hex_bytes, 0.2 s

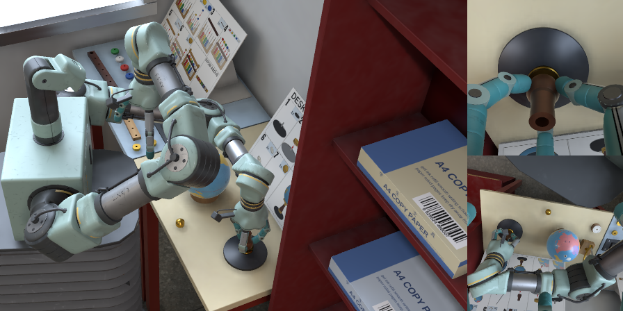R -121 1106 1192, 0 100 0, -11 0 99, 142, tips 0 -82 147, 71 41 147, -71 41 147. L 133 1480 1174, 0 100 0, -69 0 73, 28, tips 0 20 146, 21 -12 146, -18 -10 146. Base. Camera 1533, 5 70 71, 100 -7 0

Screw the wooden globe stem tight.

80080080080080080000080080080080080080080080080080080280E7F8802D02E94800800800800800800800800800800800800
